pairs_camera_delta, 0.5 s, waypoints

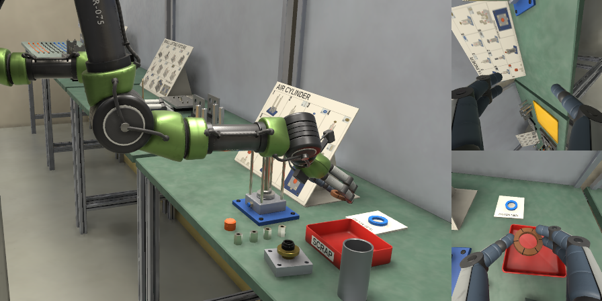R 258 91 1192, 67 57 48, 51 11 -85, 38, tips 0 -28 145, 12 23 145, -12 31 147. L -178 -59 1443, 65 42 63, -67 70 23, 80, tips 0 49 145, 12 -47 147, -12 -48 147. Base. Camera 569, 4 -95 -30

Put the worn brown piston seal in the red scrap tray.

R: position x=+21 y=+36 z=-15 rotation rx=-1.8 ry=+0.3 rz=+3.8 grip=-15 thumb thumb_x=+0 thumb_y=+7 thumb_z=-1 index index_x=+0 index_y=+1 index_z=+0 middle middle_x=+0 middle_y=-11 middle_z=-2 | L: position x=+0 y=+0 z=+0 grip=+1 thumb thumb_x=+0 thumb_y=+0 thumb_z=+0 index index_x=+0 index_y=+0 index_z=+0 middle middle_x=+0 middle_y=+0 middle_z=+0 | base forward=+0 left=+0 turn_left=+0.0
